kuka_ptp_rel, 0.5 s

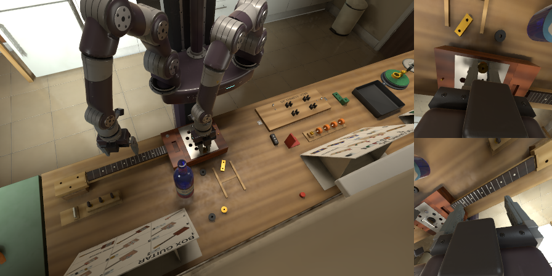R joints 53 11 29 115 0 25 -32, 247 -434 196, 0 -1 -100, -34 -94 0, 94. L joints -56 29 45 85 -28 18 82, 307 -116 85, 17 0 -99, 0 -100 0, 24. Torso joints 732. Base. Camera 702 -325 948, -44 24 -86, 41 91 5

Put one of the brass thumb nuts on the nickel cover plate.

L: PTP_REL {A1 0.05, A2 0.91, A3 0.13, A4 -0.56, A5 -0.03, A6 -0.34, A7 0.05}
L: GRIP(0.2)
